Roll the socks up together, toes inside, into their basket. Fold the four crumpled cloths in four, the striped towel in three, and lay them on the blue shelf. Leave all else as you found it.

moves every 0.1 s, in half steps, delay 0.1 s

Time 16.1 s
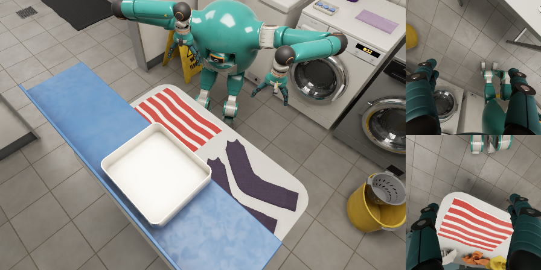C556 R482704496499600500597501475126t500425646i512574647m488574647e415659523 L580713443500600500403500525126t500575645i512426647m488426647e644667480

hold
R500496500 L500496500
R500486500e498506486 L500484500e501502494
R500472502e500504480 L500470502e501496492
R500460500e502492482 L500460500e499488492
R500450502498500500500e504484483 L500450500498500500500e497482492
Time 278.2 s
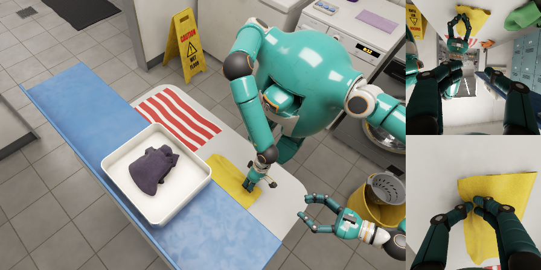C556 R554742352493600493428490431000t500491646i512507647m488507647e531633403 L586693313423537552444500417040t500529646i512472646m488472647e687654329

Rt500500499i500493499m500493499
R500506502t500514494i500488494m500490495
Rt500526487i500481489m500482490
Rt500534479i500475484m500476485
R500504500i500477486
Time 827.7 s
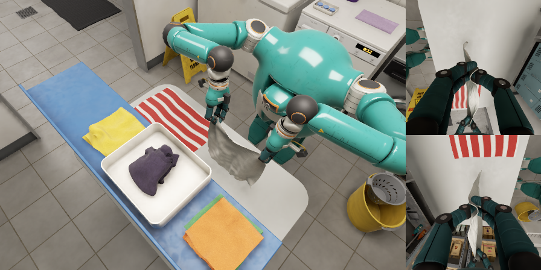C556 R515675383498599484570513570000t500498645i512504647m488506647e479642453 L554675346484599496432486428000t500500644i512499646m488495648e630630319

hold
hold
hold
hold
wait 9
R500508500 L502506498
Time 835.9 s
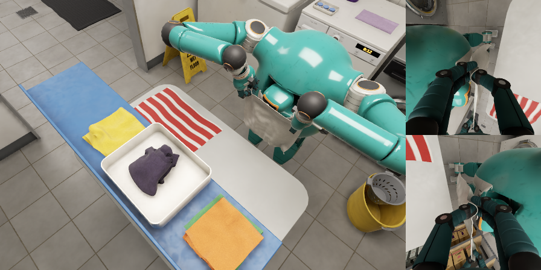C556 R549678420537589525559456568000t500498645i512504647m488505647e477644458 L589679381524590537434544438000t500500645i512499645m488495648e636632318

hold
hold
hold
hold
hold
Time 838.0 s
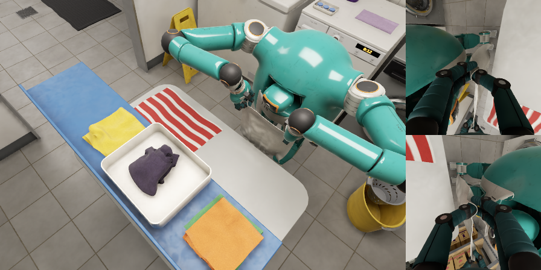C556 R548695419537589525559456568000t500498645i512504647m488505647e476653458 L588695380525590537434544438000t500500645i512499645m488495648e635641316

R498540496 L498540496
R495544494 L495544494
R493544493 L493544493498498500500
R491546491498500502500 L491546491498498502500
R489546487496500502500 L489546489498500502500
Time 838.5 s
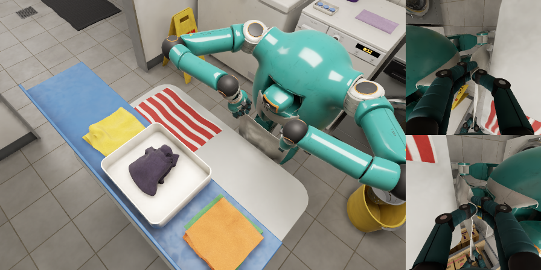C556 R547707418537589525559456568000t500498645i512504647m488505647e476661458 L587707379525590537435544438000t500500645i512499645m488495648e633647315

R486546485 L486546485496500502500
R484544484496502502500 L482542482496500504500
R480538480495502507500 L479538478495500507500e496512500
R479534478493502509500 L479534478493498507500e496506500
R477532474489502509500 L477532474489498509500
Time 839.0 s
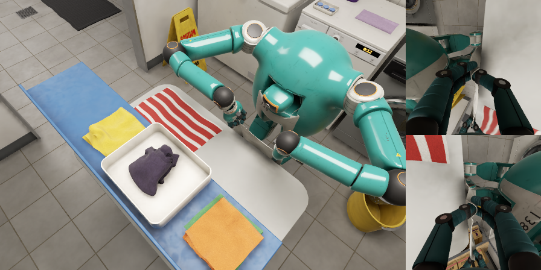C556 R543719414535591522561460569000t500498645i512504647m488505647e476667459 L583719375522591534434540437000t500500645i512499645m488495648e631653314

R473532471489502509500 L475532471489498509500
R470526469489500511500 L470524469489500511500
R470522469489500511500 L470520469489500511500
R473514471491502509500 L473514471489498509500
R473506473491502509500e500490498 L473508473491498509500
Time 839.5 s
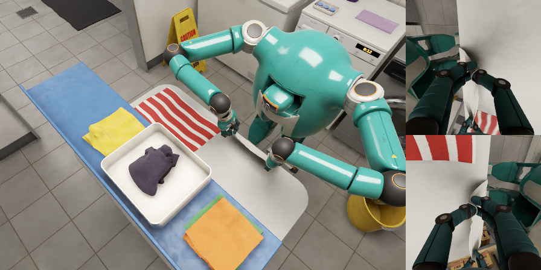C556 R535726406527596513564472571000t500498645i512504647m488505647e477669459 L575727367513596526431527433000t500500644i512499646m488495648e630655314

R475502473489502509500e500488498 L473502473491498509500
R475502475491502509500e500492498 L475502473491498509500
R475504475491502509500 L477502474491500509500
R477502474491502509500 L477502476491500509500
R479500478493500507500 L477500476491498507500
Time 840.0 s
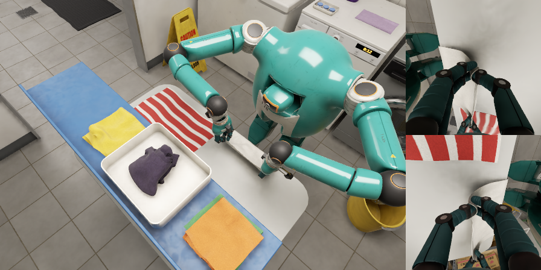C556 R528728398519598504568484572000t500498645i512504647m488506647e477667458 L568728359505598518431516430000t500500644i512499646m488495648e629655314

R479500478493500507500 L479500478493498507500
R479502478493502507500 L480500480493500507500
R480502480493502507500 L481500478493500507500
R482500480493500507500t500530479 L482500480493500507500
R482500480493500507500 L482500480495498507500
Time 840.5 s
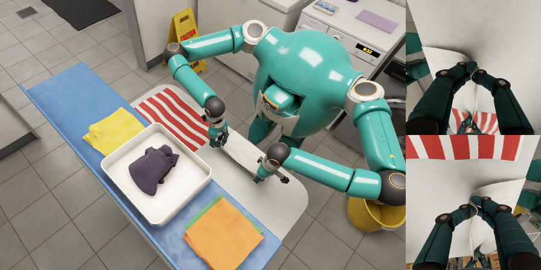C556 R522728392513599498569493572000t500498645i512504647m488506647e477667457 L562728353498599511430507429000t500500644i512499646m488495648e628655315

R482500482494502505500 L482500482494498505500
R482500484494502505500 L484500484494500505500
R489500489 L489500489e496492500
L498500496498500502500
hold
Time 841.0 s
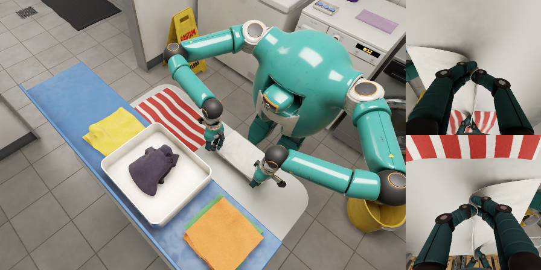C556 R518728388508599493570499572000t500498645i512504647m488506647e477667457 L558729349494600507431500428000t500500644i512499646m488495648e627654315

hold
hold
hold
hold
hold
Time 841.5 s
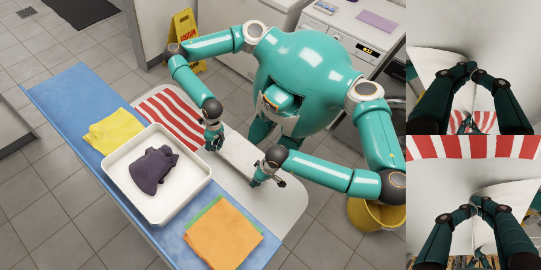C556 R518728388508599493570500572000t500498645i512504647m488506647e477667457 L558728349493600506431500428000t500500644i512499646m488495648e628654315

hold
hold
hold
hold
hold
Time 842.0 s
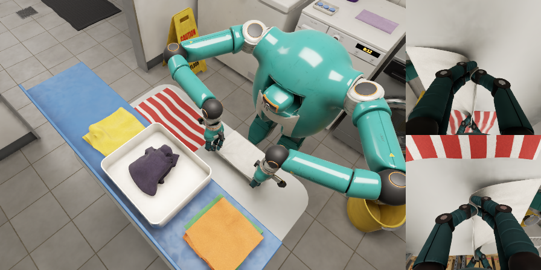C556 R518728388508599493570500572000t500498645i512504647m488506647e477667457 L558728349493600506431500428000t500500644i512499646m488495648e628654315

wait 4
R493500493498500502500 L491500491498500500500
R484500484 L482500482496500502500
R479502478496500504500 L479502478496500504500
R477502476496500504500 L477502476496500504500
R477500474494502505500 L475500475496498504500
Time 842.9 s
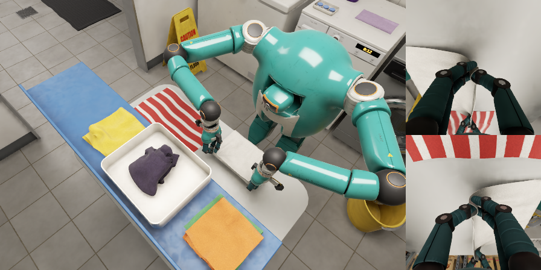C556 R514729384506599491570502572000t500498645i512504647m488506647e477667456 L555729345491600504431497428000t500500644i512499646m488495648e627654315

R473500471494502505500 L473500473494498505500
R470500467494500505500 L470500469494500505500
R468502465495500507500 L468500465493500507500
R466502464493500507500 L466500464493500507500
R464502464493502507500 L466502462493498507500
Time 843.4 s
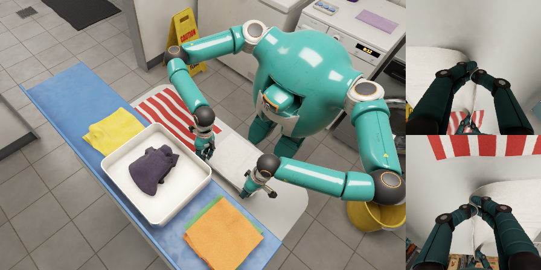C556 R506729375501599486570509571000t500498645i512504647m488506647e478667453 L546729337487599499432490428000t500500644i512499646m488495648e624655315

R464500462493502507500 L463500460493498507500
R461500460493502507500 L461500460493500507500
R461500460493500507500e506494483 L461500460493500507500e478498504
R463500460493500507500 L464500462495500507500
R466498462492502505500 L466498464495498507500
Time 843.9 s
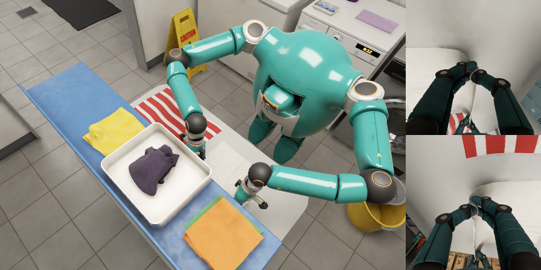C556 R496729365495598480569518570000t500499645i512504647m488506647e479667448 L536729326481598493433482428000t500500644i512499646m488495648e619656316

R468502465494502505500 L466500464494498505500
R470500469494500505500 L468500467494500505500
R471500471494500505500 L473498471494500505500
R475500473496502504500 L475500475494500505500
R477500476496502504500 L477500476494500505500
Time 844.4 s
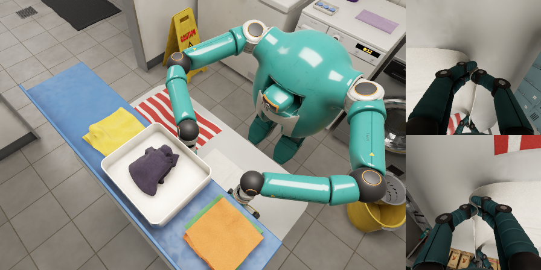C556 R487729356491597476569523568000t500499645i512504647m488506647e481667444 L527729317477597489434476429000t500500644i512499646m488495648e614658318

R479500478496500504500 L479500478496500504500
R482500482496500504500 L482500480496498504500
R489500489 L489500487
R496500496 L498500496498500500500
hold
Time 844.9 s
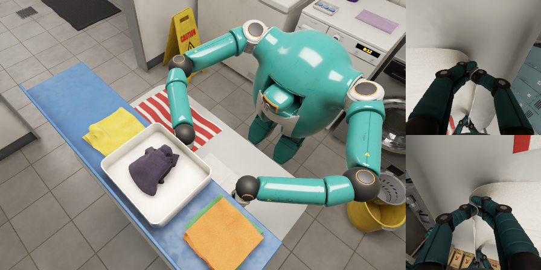C556 R483729351488596474569527567000t500499645i512504647m488506647e483668441 L523729312474596486435472429000t500500644i512499646m488495648e611659319

hold
R504492504500500498500 L502492504502500498500
R507484507502500496500 L507484507504500498500
R509476513506500495500 L511476511506500495500
R514476515506498495500 L516476514506500495500
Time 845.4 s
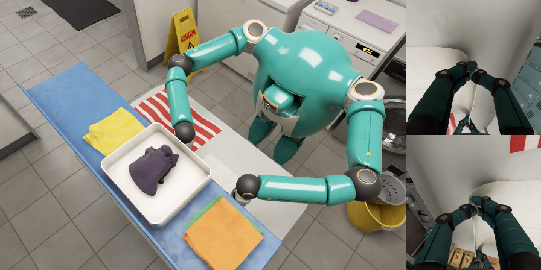C556 R484727352490596475569525567000t500499645i512504647m488506647e483667441 L524727313476596487435474429000t500500644i512499646m488495648e611658319

R518478518506498495500 L518478518506502495500
R521480522507500493500 L521480522505502493500
R521480524508500495500 L521480524505500493500
R523482524506498495500 L523482524506500495500e512480497
R523486524504498496500 L523488524506500495500
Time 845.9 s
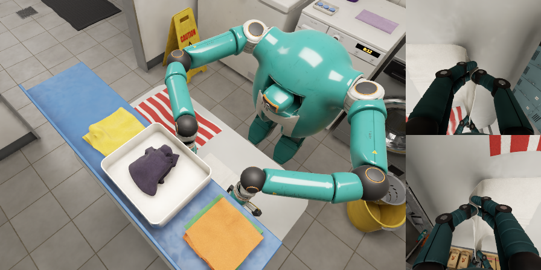C556 R489721358495598480570518569000t500499645i512504647m488506647e482664443 L529721319481598492433481428000t500500644i512499646m488495648e614655318

R522490522504500496500e493488513 L522492522506500495500
R518494520504500496500 L518494520
R516496516504500498500 L516496516502502498500
R509500511 L509498511502502498500
hold
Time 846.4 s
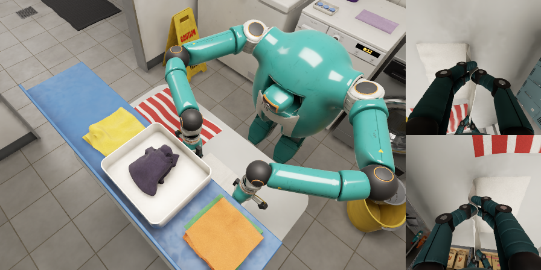C556 R494719363498599483570514570000t500499645i512504647m488506647e480662446 L535719324484599496432486428000t500500644i512499646m488495648e617652317

L500500500
hold
hold
R507500507498500500500 L507500505500500502500
R511500513496500500500 L511500513498498504500
R514502517496500502500 L516502516498498504500
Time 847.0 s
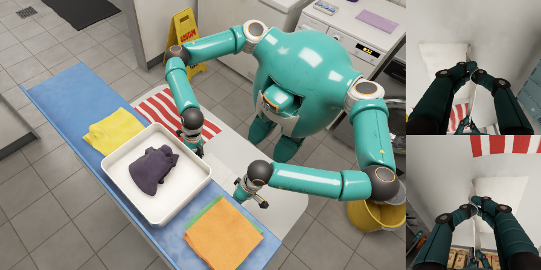C556 R495719364498598482570514570000t500499645i512504647m488506647e480662446 L536719325483598496432485428000t500500644i512499646m488495648e618652317

R516502516496500502500 L516504518498500504500
R518504518496502502500 L518504516496500504500
R516504518494502505500 L518506518497500506500
R518506520494500505500 L518508520497500506500
R519508522494500505500 L520508520497500506500
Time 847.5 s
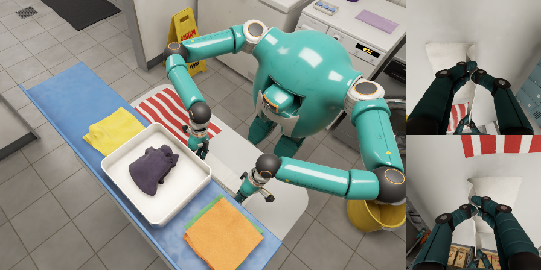C556 R500720369494597478570520569000t500499645i512504647m488506647e478662451 L540720330478597493434480428000t500500644i512499646m488495648e623651316

R521510522494502505500 L521508522497500506500
R523512524494502505500 L522510522497498506500
R523514526492500505500 L523514524495498507500
R523518526492500505500 L523518526493498507500
R523520526493502507500 L523522526493500507500
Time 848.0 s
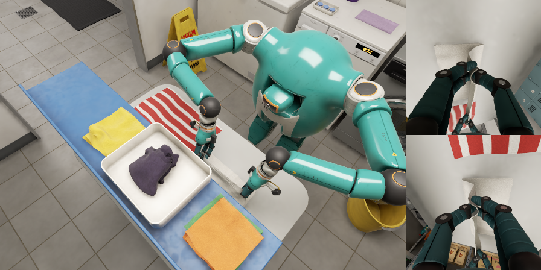C556 R506723375490595472569527567000t500499645i512504647m488506647e477664456 L546723336472595488436472428000t500500644i512498646m488495648e629652315

R521524524493502507500 L525524523493500507500
R521526522493502507500 L522528522493498507500
R521528522493502507500 L520528520493498507500e504514500
R518530520493502507500 L518530520493498507500e502516500
R516532518493500509500 L518532518493498507500
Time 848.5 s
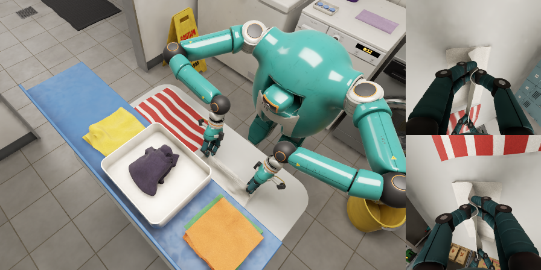C556 R511730381483592465568536563000t500499645i512504647m488506647e476668460 L551730342466592481439463430000t500500644i512499646m488495648e632656314

R514534515495500509500 L514534515493500507500
R511536513495502507500 L511534511493500507500
R507534509492502505500 L509534509495498507500
R505530508493500507500 L507530507494498505500
R502520504493502509500 L504520504491498507500
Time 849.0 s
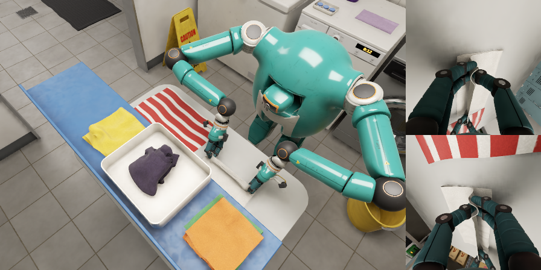C556 R514738384477589460566544560000t500499645i512504647m488506647e477676461 L555739345461589476442455432000t500500644i512499646m488495648e632664314

R502510502491502509500 L502510500489498509500
R500504502489502511500 L502504500487498511500
R500502502487502511500 L500502502487498511500
R500502502487502511500 L500502500489498511500
R500502502489502511500 L502502500489498509500
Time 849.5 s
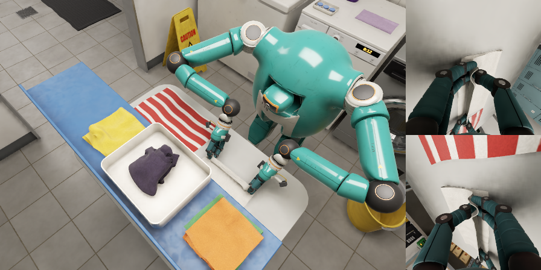C556 R515740385469583453563555555000t500499645i512504647m488506647e478681461 L555741346454582467447444436000t500500644i512498646m488495648e632670315

hold
L500500500498500502500
R500500500
hold
hold
R498500498498500500500 L500500498498500502500
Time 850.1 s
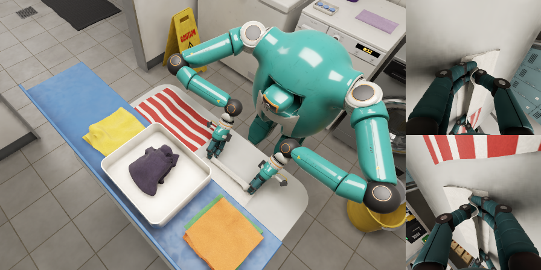C556 R515740385464579449560561552000t500499645i512504647m488506647e479683461 L555741346450578463451439438000t500500644i512498646m488495648e632672315

R496500496496500502500 L498500496
R496500496 L496500496496498502500
R495500494496502504500 L495500494494498503500
R493500495496502504500 L495502494496500504500
R493502495496500504500 L495502492496500504500
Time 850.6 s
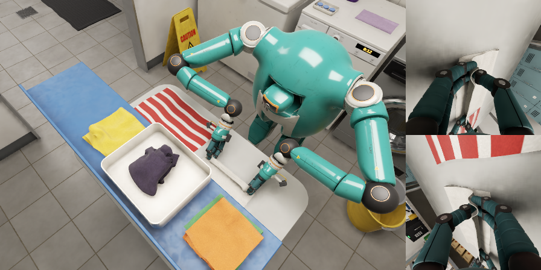C556 R514740384463577448559563550000t500499645i512504647m488506647e479683461 L554741345449576460452437439000t500500644i512499646m488495648e631673315

R495500494496500504500 L495500494
R498500496496500502500 L498500496496498502500
R498500498 L498498496
hold
hold
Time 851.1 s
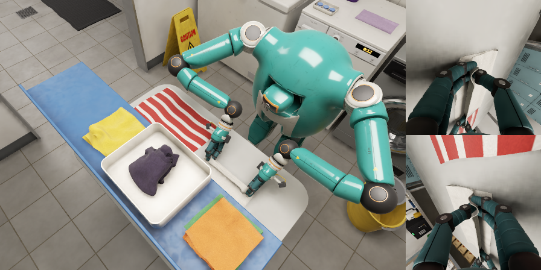C556 R513740382461574446558566548000t500499645i512504647m488506647e479684461 L553741343447574458454434441000t500500644i512499646m488495648e631674315

hold
Rt500526482i500476486m500477486 Lt500476483i500518489m500525486
R500498500t500510492i500490493m500490493 L500498500t500492493i500505495m500511493
R500496500t500490499i500507498m500505498 L500496500t500511500i500490500m500494498
R500496500t500483501i500513500m500511499 L500496500t500518502i500485501m500488499
R498496500t500481502i500515501m500512500 Lt500521503i500482503m500486500
Rt500485502i500512501m500509501 L500498500t500515502i500487502
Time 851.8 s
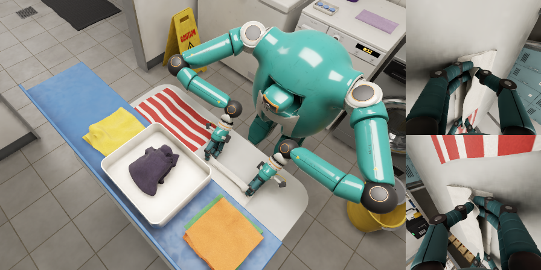C556 R513740383461574446558566548006t500489644i512511646m488512646e479684461 L553740343447574458454434441005t500511645i512489646m488488646e631674315

Rt500495501i500504501m500504501 Lt500505500i500495500m500496500
Rt500501500m500500501 Lt500499500i500499500
Ri500499500m500499500 Lm500501500
Rt500502500i500499500 Li500501500
Lm500501500
hold
R500500502 L502500500
R495500509 L508500495
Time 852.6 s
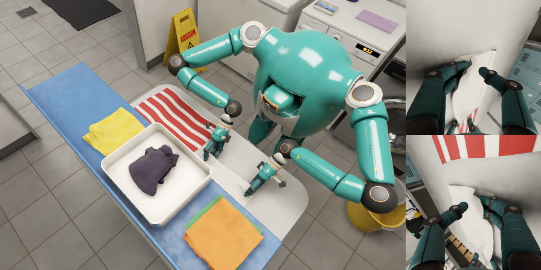C556 R512740383461574446558566548018t500482645i512517646m488517647e479684461 L553740343447574458454434441018t500518646i512483646m488483646e631674315

R488500515 L515500490
R484500520 L519498486
R482498522 L522498483
R480498522 L524498481
R480498522 L524498481
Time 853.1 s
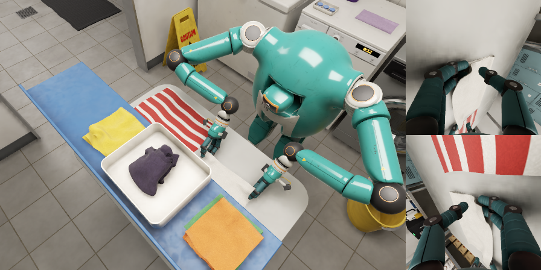C556 R509739387461574446558566548018t500482645i512517647m488517647e478682466 L557739340447574458454434441018t500518646i512483646m488483646e637672315

R482496520504500498500 L522496481504502498500
R484492516507500493500 L520492484510502495500
R485482512513498487500 L518484484515502490500
R487476509516496482500 L515478486519504488500
R489472507516496482500 L511474489521504488500
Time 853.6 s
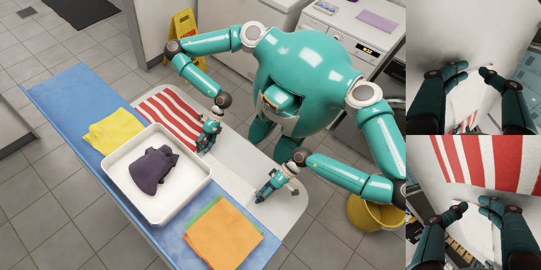C556 R505737392467580451562558553018t500482645i512517647m488517647e475675474 L563737335451580465450441436018t500518646i512483646m488483646e646665314

R492472505514498484500 L509474491519504488500
R496472502513498487500 L507474493515504488500
R496476500511498489500 L506476495513502491500
R498484500 L502484498
R500494500502500498500 L500494498504500500500
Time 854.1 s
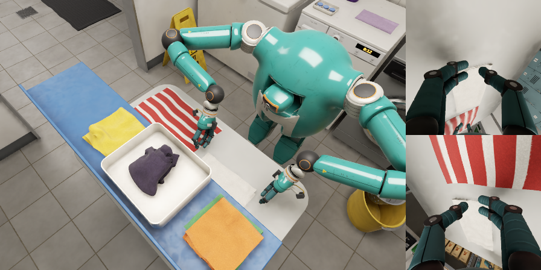C556 R503730393478589460567544560018t500482645i512517647m488517647e474664476 L565731334458588479443456430018t500518646i512483646m488483646e651653315

L500500500
L500500500500500500500
Rt500496500i500505500m500504500
R502496496500506498500t500487500i500513500m500513500
R505492491502512496500t500487500i500514500m500514500e500494480
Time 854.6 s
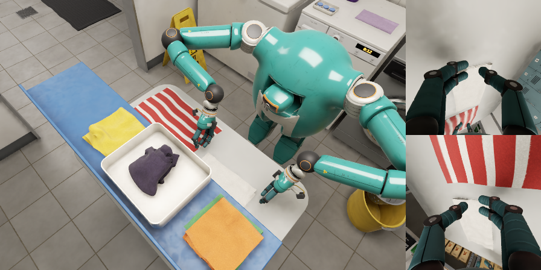C556 R503730393479589460568543560021t500480645i512519647m488518646e474663476 L565730334458588479443457430018t500518646i512483646m488483646e652652315

R507492489503516494500t500490500e501494474
R509492489503518494500m500505500
R507492487501520494500
R509494487501520494500 L500502500
R508492485503520494500
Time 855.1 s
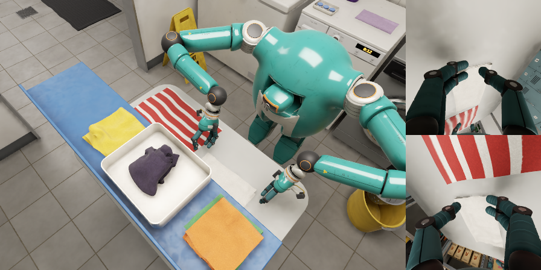C556 R505728390478591465579538549045t500468646i512531647m488531647e474663470 L565730334458588479443457430018t500518646i512483646m488483646e652652315

R510492483503522492500
R510494483503524492500
R512494483503526492500
R514494478503526492500
R514494476503528492500
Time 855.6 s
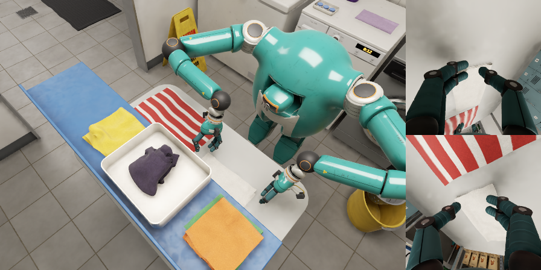C556 R508726386478594473590530531046t500468646i512531647m488531647e475664461 L565731334458588479443457430018t500518646i512483646m488483646e652652315

R514496476505530489500
R515498476505532489500
R517498474503532490500
R517498472503532490500
R517498472505532489500
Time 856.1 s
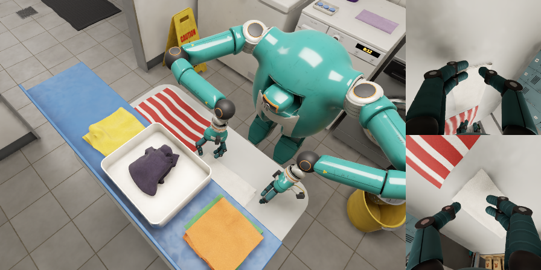C556 R512725379480596482598521504046t500468646i512531647m488531647e479666450 L565731334458588479443457430018t500518646i512483646m488483646e652652315

R517500472505532489500
R517502472503532490500
R517504472503532490500
R517508472503530490500
R517512472503528490500
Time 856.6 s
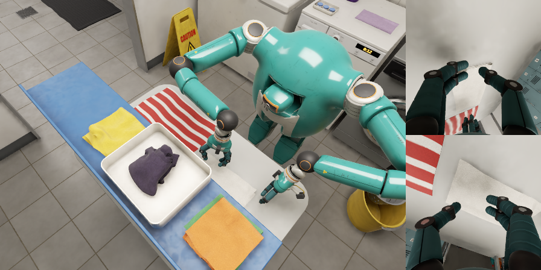C556 R517726372486599491596511475046t500468646i512531647m488531647e484669440 L565731334458588479443457430018t500518646i512483646m488483646e652652315

R517516472503528490500
R517518472503526492500
R517520474503524492500
R515520476503522492500
R514520478503522494500
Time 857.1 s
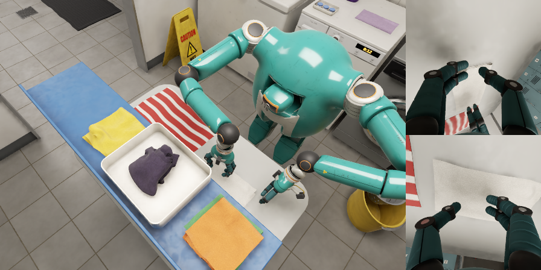C556 R521730364493600497588505452046t500468646i512531647m488531647e489673432 L565731334458588479443457430018t500518646i512483646m488483646e652652315

R514520478501520494500
R512520481501518494500
R512518481501518494500
R512516481501516494500
R512516483502514496500
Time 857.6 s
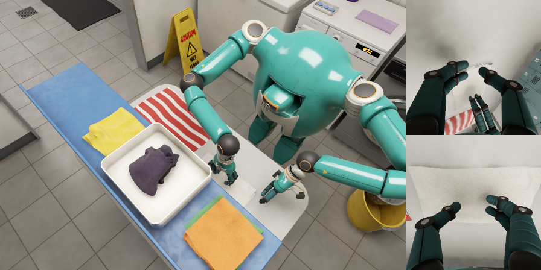C556 R525736359499600500578501437046t500468646i512531647m488531647e494677427 L565731334458588479443457430018t500518646i512483646m488483646e652652315

R507510489502510498500
hold
hold
hold
R498508500
R496518500
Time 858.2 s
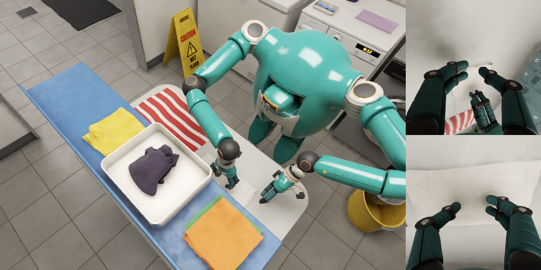C556 R526737357500600501574500433046t500468646i512531647m488531647e496678425 L565731334458588479443457430018t500518646i512483646m488483646e652652315

R494522503
R496518502
R498510500
R500504500
hold
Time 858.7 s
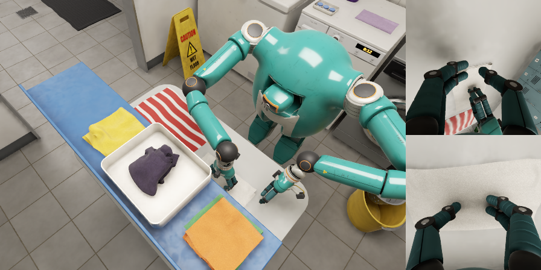C556 R525741357500600501574500433046t500468646i512531647m488531647e496680425 L565731334458588479443457430018t500518646i512483646m488483646e652652315

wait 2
R500502500
R500504500
R500506500
R500506500
R500508500
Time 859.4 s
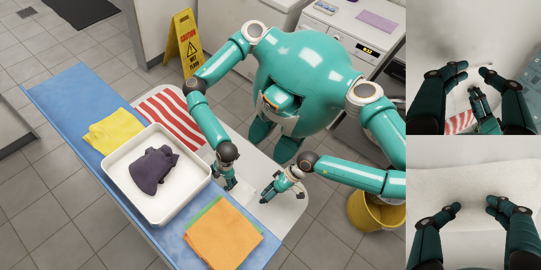C556 R525742357500600501574500433046t500468645i512531647m488531647e496681425 L565731334458588479443457430018t500518646i512483646m488483646e652652315

hold
hold
R498506500m500501500
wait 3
Rt500505500i500495500m500496500
hold
hold
R500504500t500505500i500495500m500496500
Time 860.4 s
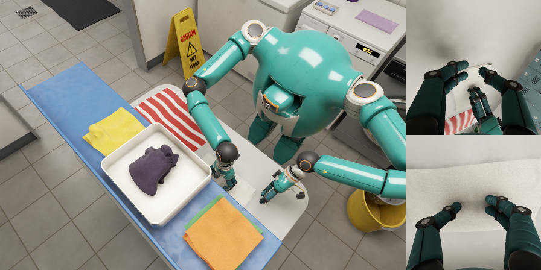C556 R525742357500600501574500433041t500470645i512529646m488529646e497681425 L565731334458588479443457430018t500518646i512483646m488483646e652652315

Rt500505500i500495500m500496500
R500506500m500496500
Rt500504500i500496500m500496500
Rt500504500i500496500m500496500
Rt500504500i500496500m500496500
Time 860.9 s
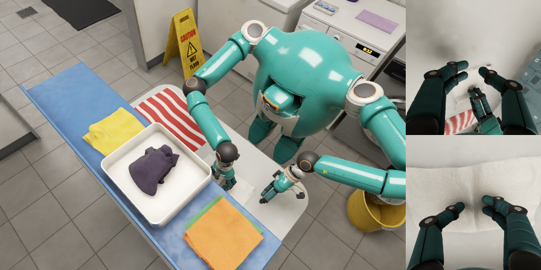C556 R525742357500600501574500433030t500476645i512523646m488524646e497681425 L565731334458588479443457430018t500518646i512483646m488483646e652652315

Rt500504500i500496500m500496500
Rt500504500i500496500m500496500
Rt500504500i500496500
Rt500504501i500496501m500496501
Rt500504501i500496501
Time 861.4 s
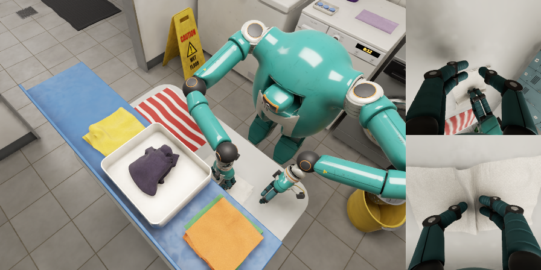C556 R525742357500600501574500433020t500481645i512518646m488518646e497681425 L565731334458588479443457430018t500518646i512483646m488483646e652652315

Rt500504500i500496500m500496500
Rt500505500i500494500m500495500
Rt500505500i500494500m500495500
R500506502t500505500m500495500
Rt500505500i500494500m500495500
